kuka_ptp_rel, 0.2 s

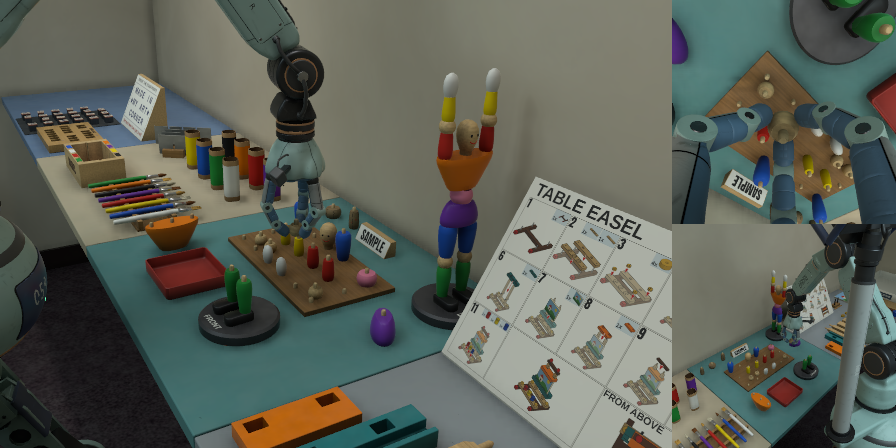R joints -4 31 106 -1 35 -119, 469 37 151, 0 0 -100, -57 82 0, 22, tips 0 -19 147, 15 9 147, -17 9 147. Torso joints 287. Base. Camera 318 -963 593, 20 90 -40, 98 -20 2

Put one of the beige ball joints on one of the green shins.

PTP_REL {A1 3.54, A2 -5.24, A3 9.63, A4 0.62, A5 -4.43, A6 -3.99}
GRIP(7.1)
